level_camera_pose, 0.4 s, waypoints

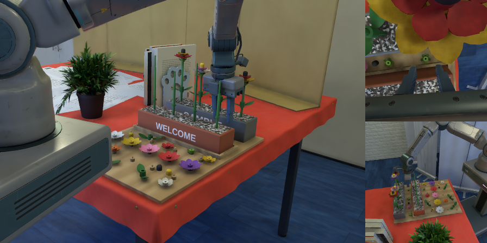R 131 348 1008, 8 99 6, 75 -2 -67, 36. Base. Camera 442, 1 34 94, 100 -4 0
R533587502508599506575498433036 B500500500

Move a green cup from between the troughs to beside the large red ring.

R534604503508599506575498433036
